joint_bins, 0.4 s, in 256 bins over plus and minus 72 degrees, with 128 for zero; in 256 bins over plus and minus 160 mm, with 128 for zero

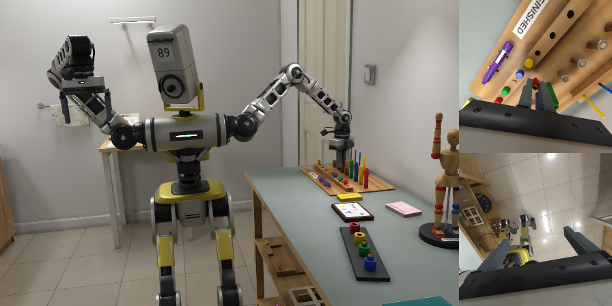R joints 8 139 26 102 -33 104 -151, 282 -289 398, 0 0 -100, 0 -100 0, 110. L joints 27 138 -109 88 -19 46 -62, -61 657 76, -1 0 -100, -47 88 0, 13. Torso joints 334. Base. Camera 1483 -9 559, -96 11 -24, 13 99 -5

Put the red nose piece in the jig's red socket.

128 128 128 128 128 128 128 255 108 127 156 136 127 127 146 0 128 128 128 128
